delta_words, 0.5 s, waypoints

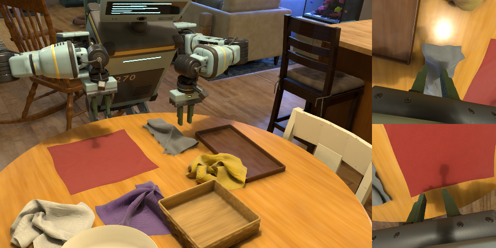R -278 598 1204, 1 100 -1, -87 0 -50, 35. L 26 615 1193, 0 100 0, -87 0 -50, 28. Base. Camera 717, 2 47 88, 100 -5 0

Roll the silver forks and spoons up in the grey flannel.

R right 126 down 52 away 106 tipaway 0 close 9 L left 78 down 37 near 10 tipaway 0 B500500500
